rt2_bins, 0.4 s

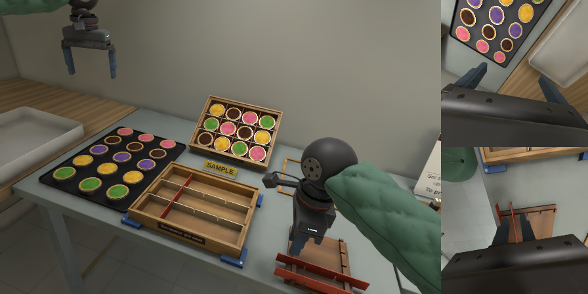R 417 -578 75, 0 0 -100, 97 -26 0, 24. L 866 -30 252, 0 0 -100, 0 100 0, 110. Camera 82 -356 513, 84 -9 -53, -4 -99 11

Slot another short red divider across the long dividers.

0 122 118 128 128 129 115 199 128 128 128 128 128 128 0
